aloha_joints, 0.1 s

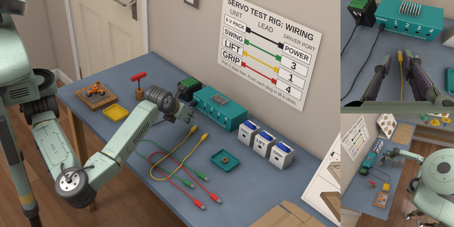R joints 93 80 -71 122 -88 69 -1, 701 -155 86, 60 32 -74, 48 -88 1, 28. Torso joints 587. Base. Camera 137 -1165 1013, 35 70 -62, 90 -44 0
[1.619, 1.402, -1.239, 2.127, -1.536, 1.199, -0.020, 0.23, 0.587, 0.000, 0.000, 0.000]

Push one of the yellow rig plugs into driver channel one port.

[1.640, 1.357, -1.261, 2.070, -1.492, 1.210, -0.186, 0.23, 0.587, 0.000, 0.000, 0.000]
